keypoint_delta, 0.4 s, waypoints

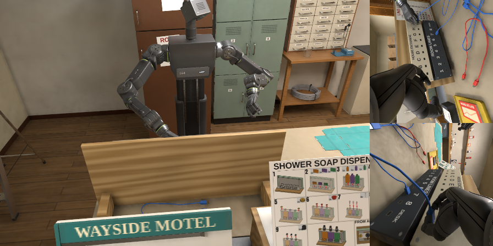R -68 822 1004, 8 72 -69, 100 -3 9, 5, tips 17 27 90, 15 50 92, 5 38 52, -9 37 47, -19 35 42. L 353 771 1240, 50 68 -53, 72 0 69, 16, tips 14 -20 91, 14 -60 91, 6 -36 62, -8 -34 55, -18 -33 50. Base. Camera 1019, -2 54 84, 100 4 0

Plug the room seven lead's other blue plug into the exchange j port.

R499501499505500500496500500t500521489i504482488m500500500r500500500l501499501 L500501498503499504496499498t500500500i500499500m500500500r500500499l500500499 B500500500
